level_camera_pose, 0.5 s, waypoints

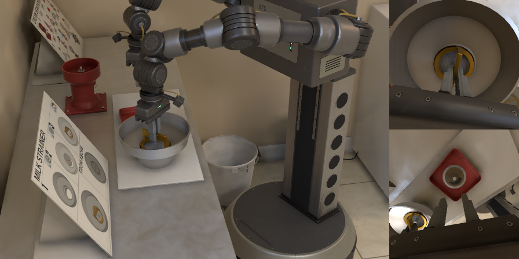R -192 836 1663, 0 100 0, 31 0 95, 32. L -141 914 1449, 0 100 0, -55 0 -84, 8. Base. Camera 1006, -1 53 85, 100 2 0
R452709666500600500531500595032 L465728612500600500445500416008 B500500500

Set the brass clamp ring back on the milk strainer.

L465729612500600500423500436032
